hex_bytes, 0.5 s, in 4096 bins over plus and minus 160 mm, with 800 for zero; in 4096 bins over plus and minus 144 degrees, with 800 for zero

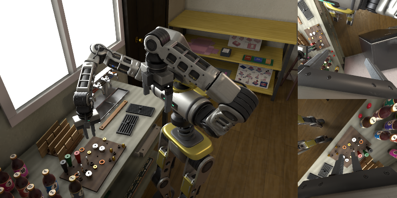R -290 809 818, 1 100 0, -86 1 -50, 22. L 20 482 651, 0 100 0, 57 0 -82, 110. Base. Camera 1124, -1 59 81, 100 1 0

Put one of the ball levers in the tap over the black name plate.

51C921D3B7FC805A44CBA800800800800800800000800800800
